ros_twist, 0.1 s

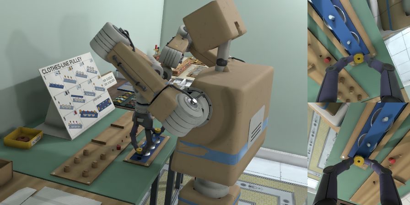R 297 -112 45, 0 0 -100, 78 63 0, 20, tips 0 -18 145, 0 18 146. L 257 96 46, 0 0 -100, -95 32 0, 20, tips 0 19 145, 0 -18 146. Base. Camera -325 1147 635, 44 -84 -32, -87 -49 9

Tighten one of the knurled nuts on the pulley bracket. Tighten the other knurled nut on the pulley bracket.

right_twist: {linear: {x: 0.000, y: 0.000, z: 0.000}, angular: {x: 0.00, y: 0.00, z: 0.00}}
right_gripper: {position: 0.005}
right_thumb: {thumb_x: 0.000, thumb_y: 0.000, thumb_z: 0.000}
right_index: {index_x: 0.000, index_y: 0.000, index_z: 0.000}
left_twist: {linear: {x: 0.000, y: 0.000, z: 0.000}, angular: {x: 0.00, y: 0.00, z: 0.00}}
left_gripper: {position: 0.005}
left_thumb: {thumb_x: 0.000, thumb_y: 0.000, thumb_z: 0.000}
left_index: {index_x: 0.000, index_y: 0.000, index_z: 0.000}
cmd_vel: {linear: {x: 0.000, y: 0.000}, angular: {z: 0.00}}
